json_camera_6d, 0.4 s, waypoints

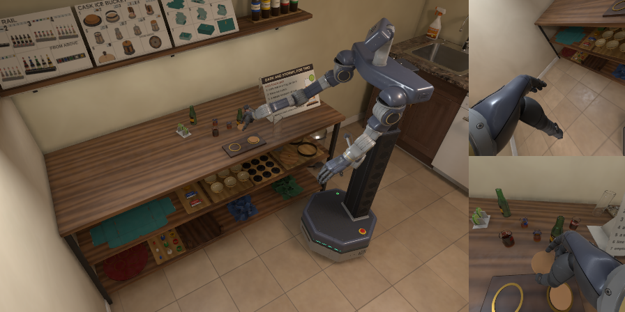R 51 -191 2030, -47 70 54, -14 -66 74, 36, tips 14 10 124, 14 77 125, 6 45 63, -11 43 56, -22 42 51. L 461 99 1568, 1 72 70, 98 -16 14, 96, tips 15 12 123, 21 -106 124, 4 -106 125, -13 -107 122, -28 -104 102. Base. Camera 1328, -3 -74 -67
{"right": {"position": [0.051, -0.191, 2.030], "rotation": [-0.872, -0.275, -0.404, -0.136, -0.657, 0.742], "gripper": 0.036, "thumb": [0.014, 0.010, 0.124], "index": [0.014, 0.077, 0.125], "middle": [0.006, 0.045, 0.063], "ring": [-0.011, 0.043, 0.056], "little": [-0.022, 0.042, 0.051]}, "left": {"position": [0.461, 0.099, 1.568], "rotation": [-0.210, -0.679, 0.704, 0.978, -0.156, 0.141], "gripper": 0.096, "thumb": [0.015, 0.012, 0.123], "index": [0.021, -0.106, 0.124], "middle": [0.004, -0.106, 0.125], "ring": [-0.013, -0.107, 0.122], "little": [-0.028, -0.104, 0.102]}, "base": [0.000, 0.000, 0.000]}

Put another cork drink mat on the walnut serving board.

{"right": {"position": [0.052, -0.178, 2.019], "rotation": [-0.867, -0.249, -0.431, -0.180, -0.651, 0.737], "gripper": 0.021, "thumb": [0.016, 0.026, 0.123], "index": [0.016, 0.062, 0.123], "middle": [0.006, 0.045, 0.063], "ring": [-0.011, 0.043, 0.055], "little": [-0.022, 0.042, 0.051]}, "left": {"position": [0.460, 0.099, 1.568], "rotation": [-0.209, -0.678, 0.704, 0.978, -0.156, 0.140], "gripper": 0.096, "thumb": [0.015, 0.012, 0.123], "index": [0.021, -0.106, 0.124], "middle": [0.004, -0.106, 0.125], "ring": [-0.013, -0.107, 0.122], "little": [-0.028, -0.104, 0.102]}, "base": [0.000, 0.000, 0.000]}
